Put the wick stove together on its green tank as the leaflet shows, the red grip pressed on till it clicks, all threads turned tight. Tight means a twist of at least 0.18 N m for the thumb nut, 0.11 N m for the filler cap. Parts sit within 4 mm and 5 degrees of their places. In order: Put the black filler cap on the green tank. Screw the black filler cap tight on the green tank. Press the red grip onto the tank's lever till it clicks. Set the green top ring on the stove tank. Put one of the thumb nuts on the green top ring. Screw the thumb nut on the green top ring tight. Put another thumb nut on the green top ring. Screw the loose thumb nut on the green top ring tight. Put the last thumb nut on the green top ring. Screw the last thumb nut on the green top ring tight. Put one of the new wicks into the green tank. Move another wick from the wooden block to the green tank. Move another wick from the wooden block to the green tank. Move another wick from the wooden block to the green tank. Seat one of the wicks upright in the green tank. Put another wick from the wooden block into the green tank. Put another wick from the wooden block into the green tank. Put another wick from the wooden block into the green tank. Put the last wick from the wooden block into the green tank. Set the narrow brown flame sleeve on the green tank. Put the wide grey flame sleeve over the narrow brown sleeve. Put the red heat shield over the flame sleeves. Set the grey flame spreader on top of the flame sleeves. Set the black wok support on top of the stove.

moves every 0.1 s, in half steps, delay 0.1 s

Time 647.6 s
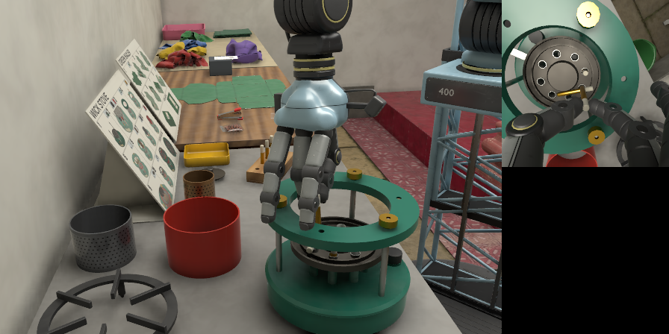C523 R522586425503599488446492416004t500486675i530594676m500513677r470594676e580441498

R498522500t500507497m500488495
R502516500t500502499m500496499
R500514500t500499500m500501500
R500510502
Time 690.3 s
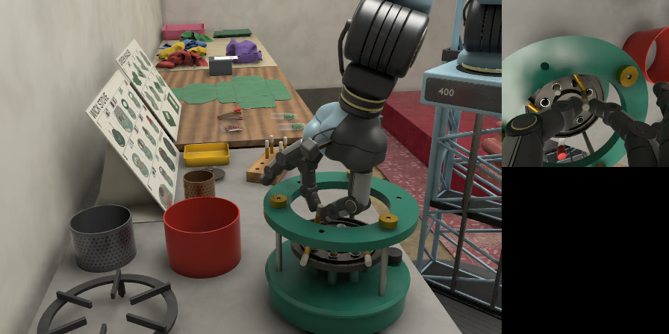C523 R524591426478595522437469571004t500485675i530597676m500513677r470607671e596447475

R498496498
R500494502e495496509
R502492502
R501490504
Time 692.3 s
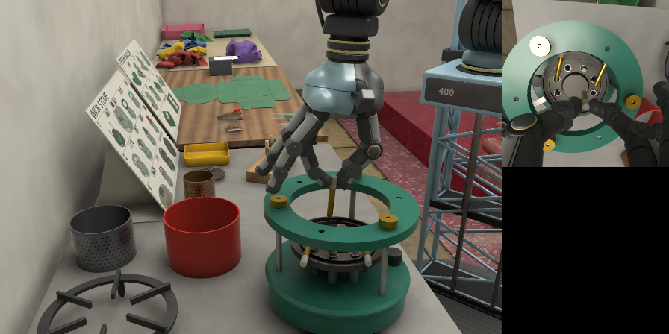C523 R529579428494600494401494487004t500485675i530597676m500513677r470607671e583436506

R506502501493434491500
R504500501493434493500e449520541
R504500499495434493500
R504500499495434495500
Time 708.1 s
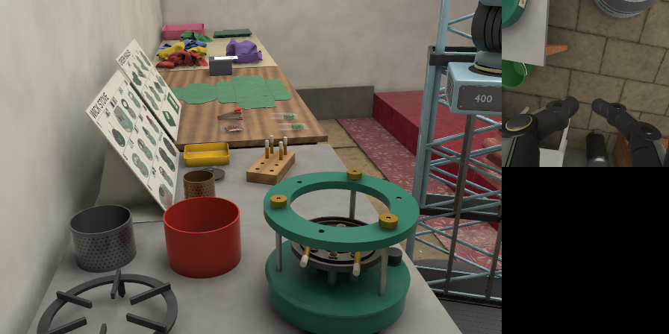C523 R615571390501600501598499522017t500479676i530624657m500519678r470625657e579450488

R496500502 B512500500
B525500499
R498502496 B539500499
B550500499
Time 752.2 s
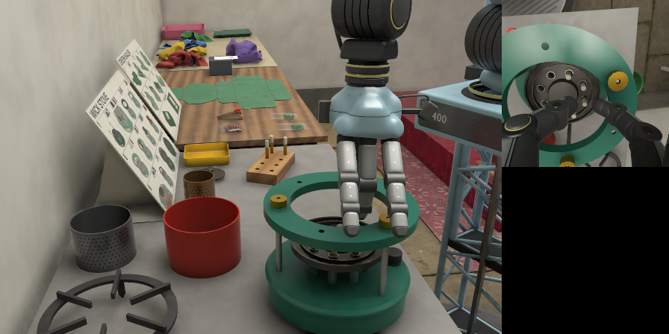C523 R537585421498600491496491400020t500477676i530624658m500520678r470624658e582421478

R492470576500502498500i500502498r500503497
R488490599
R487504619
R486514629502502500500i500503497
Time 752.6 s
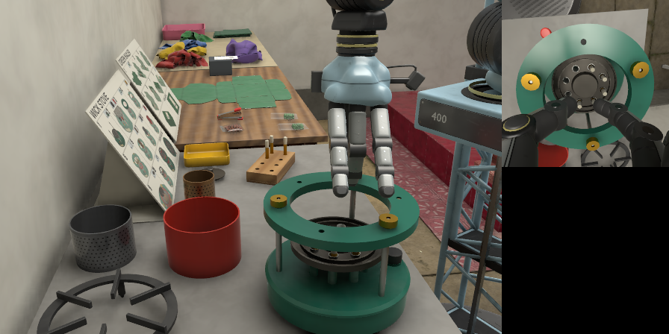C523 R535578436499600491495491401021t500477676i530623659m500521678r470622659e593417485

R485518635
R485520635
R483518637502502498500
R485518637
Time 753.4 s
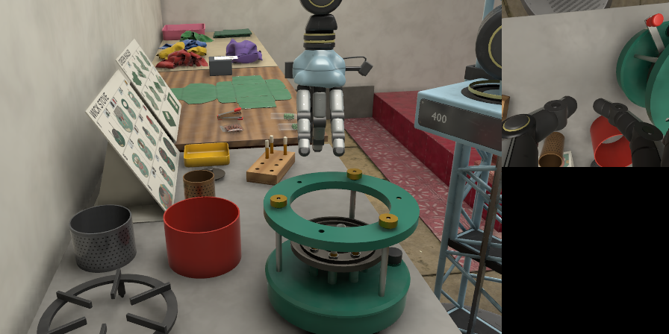C523 R529585491499600490494490401021t500477676i530622659m500521678r470622659e591418501

R483518637e473516564
R483520637
R483520639504502500500
R483520637504502498500
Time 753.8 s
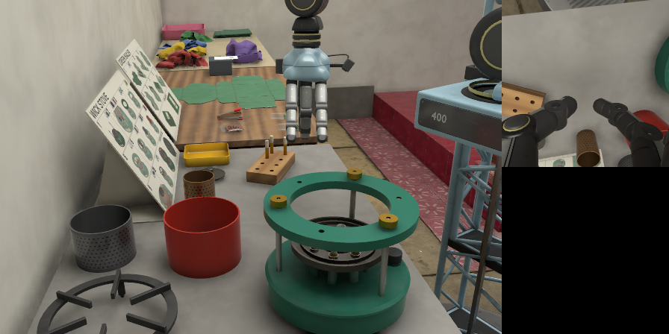C523 R526589519499600491492491401021t500477676i530622659m500521678r470622659e586421514

R483518637
R483518637502502500500
R483520635502502500500
R484522631504502500500
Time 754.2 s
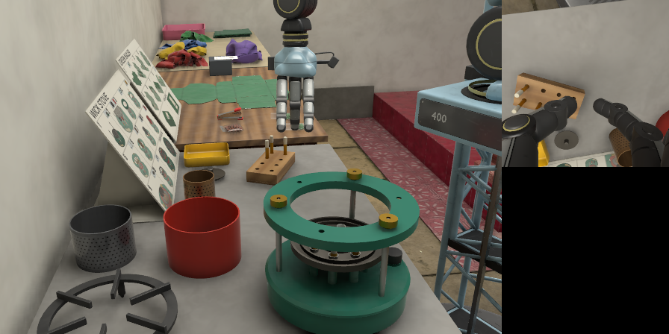C523 R523593547500600491491491401021t500477676i530622659m500521678r470622659e582427528

R485526621504502498500
R488538597
R492548572502502500500
R495552540
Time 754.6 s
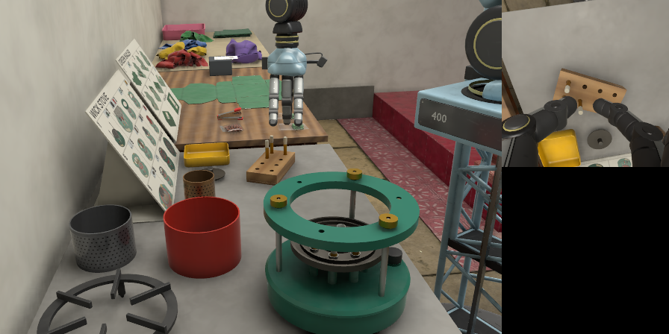C523 R520599571501600492490492401021t500477676i530622659m500521678r470622659e577434543

R497546516
R498528500
R498510498
hold
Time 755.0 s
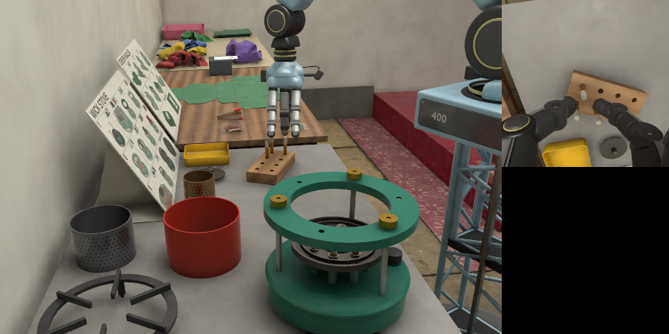C523 R519608576500600492489492401021t500477676i530622659m500521678r470622659e573440550

hold
R500518498
R500532498502500500500t500501500i500502498m500498500r500503497
R500538498t500505500m500494500
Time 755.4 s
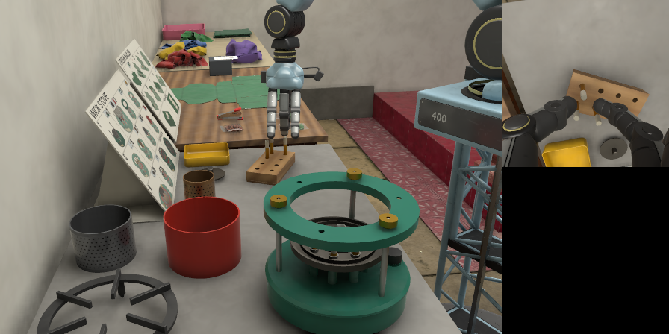C523 R519609576500600492489492401021t500477676i530622659m500521678r470622659e572441550

R498528500
R500516500i500503497m500494499r500503497
Rt500505500
Rm500497500
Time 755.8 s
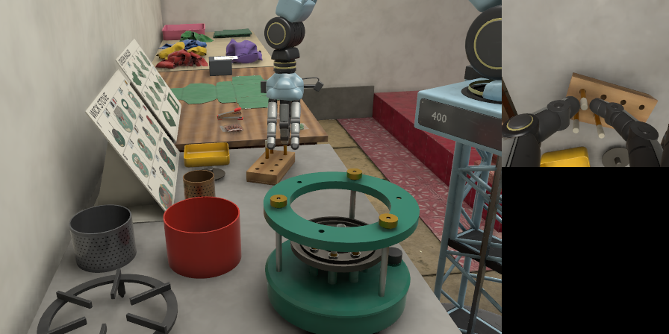C523 R519615576500600493489493401012t500481676i530621660m500515678r470621660e568444552

Rt500505498i500503498m500491497r500502498
Rt500512495i500499500m500479491r500499500
Rt500517492i500495504m500473486r500495504
R500496498t500513494i500492506m500479489r500494505
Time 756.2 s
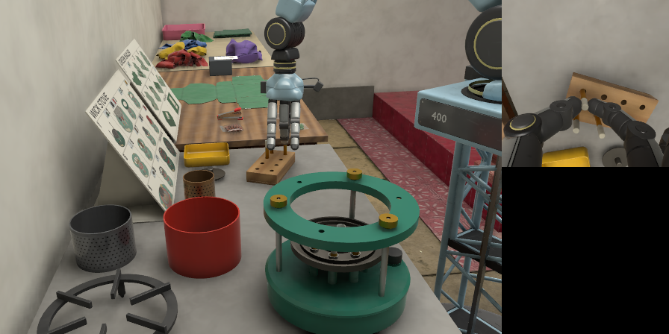C523 R519615576500600493489493401005t500484675i530621660m500511677r470619662e568444552

R500484500t500513495i500492506m500480491r500495504
R500466498t500512496i500492506m500482492r500496503
R502446494500498500500i500492505
R503432486500494500500t500511495i500492505m500483492r500497502
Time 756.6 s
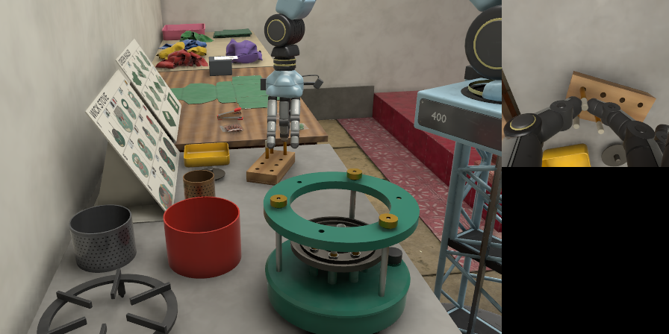C523 R519612576500600493489493401004t500484675i530612667m500511677r470611668e570442551

R504426468500488500500t500510496i500492505m500484493
R508430446500482500500t500508496i500492505m500486494
R512440421498476498500t500508497i500493504m500487495r500499500
R516448403500470498500t500507497i500496502m500488495r500499501
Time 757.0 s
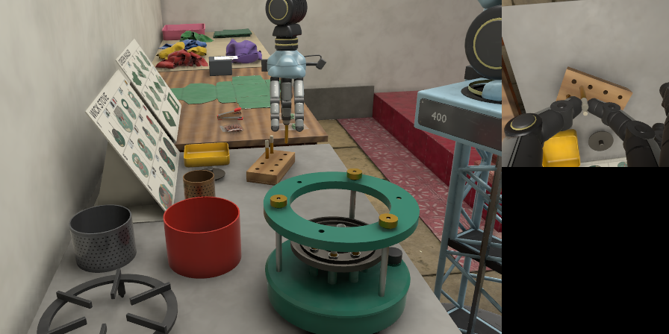C523 R520598570500600494497494400004t500484675i530603673m500511677r470608670e578433541

R519456385500462498500r500497501
R520460371498458500500i500499500r500496502
R520464367498456500500
R522464367498456498500i500498501r500495503
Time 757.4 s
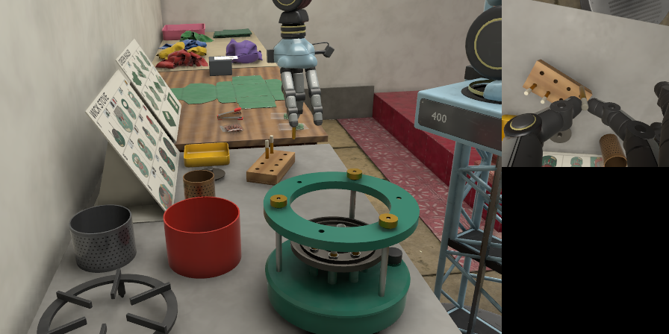C523 R524588547502600494522494403004t500484675i530598675m500511678r470605672e586425526

R522464367498454498500i500497501r500495503
R520464367498454500500
R521464365498456500500
R521462365498456498500
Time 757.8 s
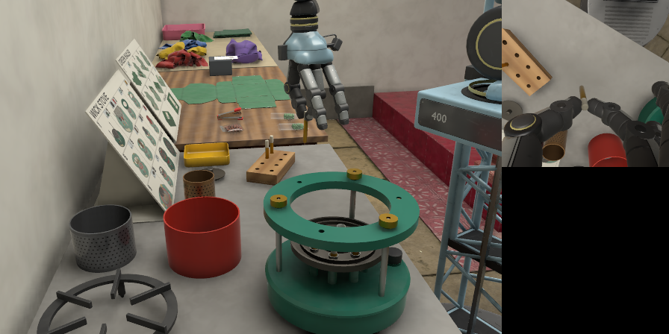C523 R528580520504600496552494415004t500484675i530595676m500511678r470600675e595418510

R521462365498456498500
R520464367498456498500
R521464365498456500500
R519464365496456500500
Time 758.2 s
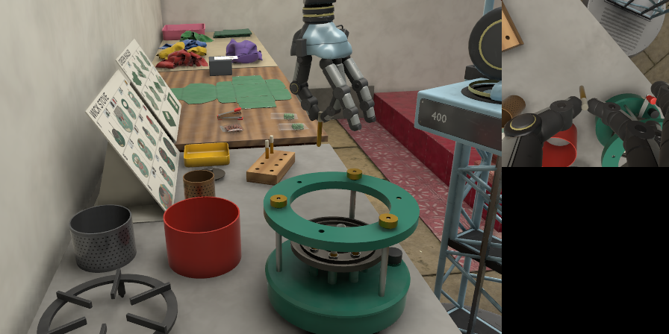C523 R533572493505600498576495435004t500484675i530595676m500511678r470599675e605415496

R518466367496456498500
R518472373496458498500
R515482381498460498500
R517490389498464500500
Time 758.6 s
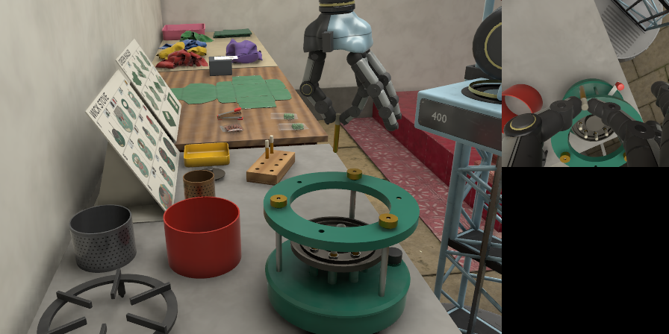C523 R537566466506600500592494461004t500484675i530595676m500511678r470599675e612414487

R514504401496468500500
R511516415496472498500
R508532428496476498500e422512524
R505544440496480500500
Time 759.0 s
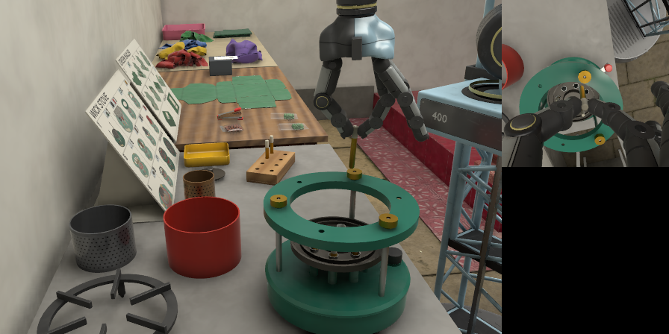C523 R541566446506600501598494484004t500484675i530595676m500511678r470599675e606415488

R505558456498486500500
R504566468498492500500
R501566482498496500500
R500554494
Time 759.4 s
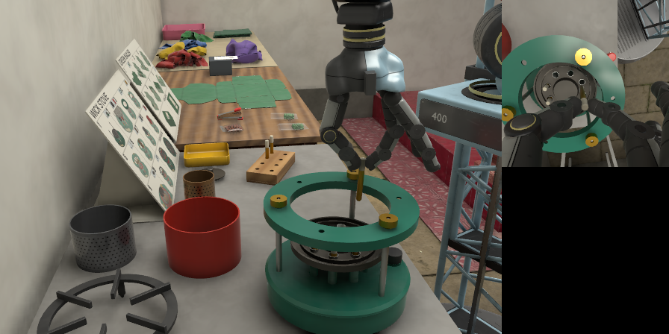C523 R542577436507600502600493495004t500484675i530595676m500511678r470599675e586419491

R502530498
R500510500
hold
hold
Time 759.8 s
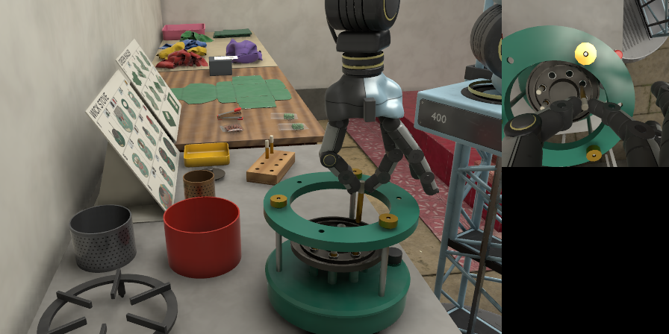C523 R542585435507600501600493495004t500484675i530595676m500511678r470599675e578422491

R500500500
hold
R500506500498500498500
R500518500498498496500
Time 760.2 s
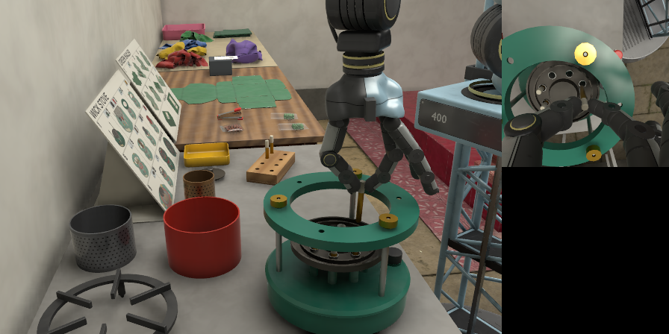C523 R542585435507600501600493495004t500484675i530595676m500511678r470599675e578422491

R500526502498498494500
R500524500498500496500
R500518500t500504499m500494498
R500514500t500501500m500499500
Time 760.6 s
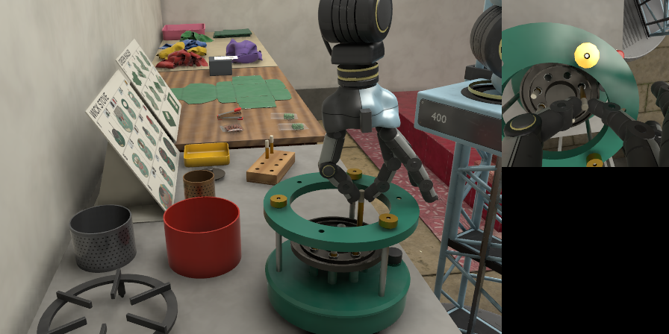C523 R542589435510599500599490496004t500484675i530595676m500511678r470599675e571425491

R500510500t500499500m500501500
hold
Rt500499499m500500499
Rt500499499m500501499
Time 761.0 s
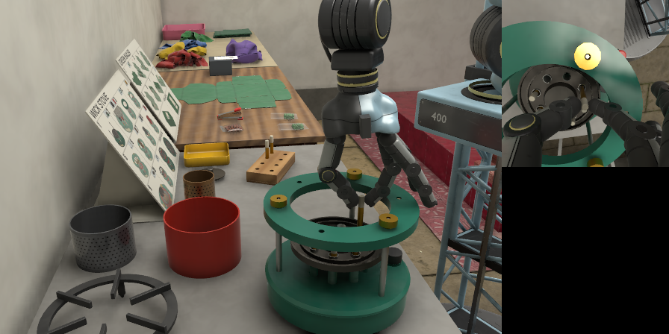C523 R542591435510599500599490496008t500482676i530595676m500513678r470599675e569426491

Rt500497500m500502500
Rm500502500
Rt500499500i500505497m500502500r500505497
Ri500516491m500502500r500514491
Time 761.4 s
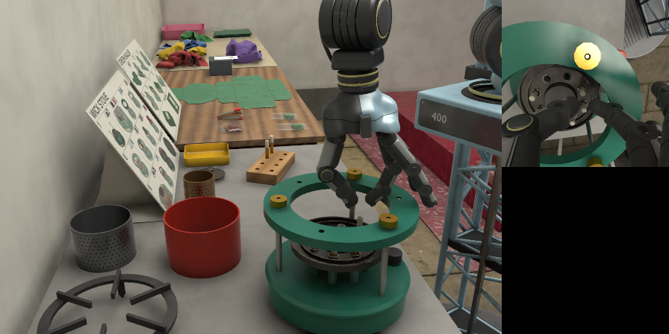C523 R542591435510599500599490496011t500481675i530595676m500515678r470599675e569426491

Ri500520488m500502500r500515491
Ri500519488r500515489
Ri500515490r500512490
Rt500500501i500508494r500505496
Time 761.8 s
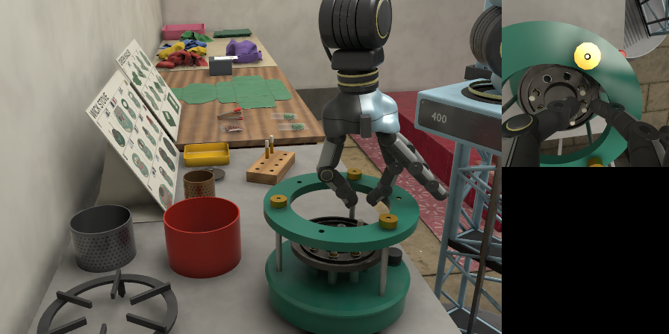C523 R542591435510599500599490496013t500480675i530616664m500517678r470616664e569426491

Rt500499501i500504497m500502501r500505496
R500490500t500496500i500502498m500504500r500505496
R500476502t500497500i500502498r500505496
R500456506500502500500i500502498m500503500r500504496
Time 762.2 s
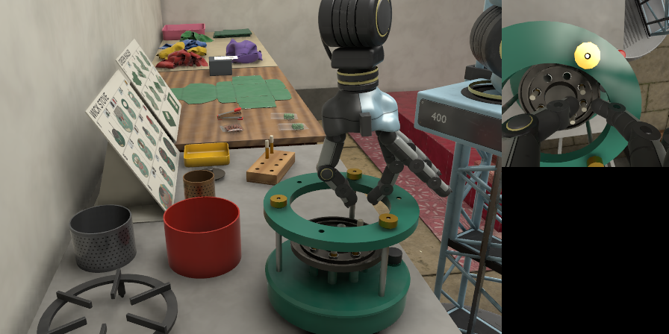C523 R542590435510600500599490496017t500479676i530623659m500519678r470620661e570425491

R497442512500508500500r500504497
R494438524500516500500r500504496
R491446537500524500500r500503497
R486462553500534498500
